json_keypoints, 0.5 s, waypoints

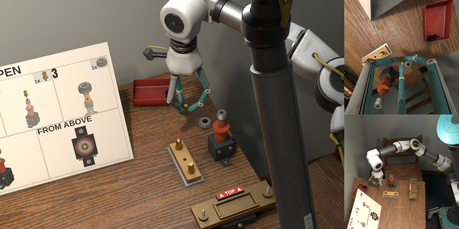R 751 -141 90, 0 0 -100, 35 -94 0, 10, tips 0 -10 199, 11 6 199, -11 6 199. Base. Camera -86 353 1134, 59 -32 -74, -51 -86 -4
{"arm": {"points": [751.0, -141.3, 210.4, 745.4, -126.8, 90.4, 755.9, -155.0, 90.3], "thumb": [0.0, -9.6, 199.4], "index": [10.6, 6.2, 199.1], "middle": [-10.8, 6.4, 199.0]}, "base": [0.0, 0.0, 0.000]}

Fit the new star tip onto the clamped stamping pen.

{"arm": {"points": [676.0, -167.5, 307.8, 670.0, -158.7, 187.8, 682.0, -174.7, 187.7], "thumb": [0.0, -5.1, 197.9], "index": [4.2, 2.5, 196.7], "middle": [-4.4, 2.7, 196.6]}, "base": [0.0, -0.1, 0.000]}
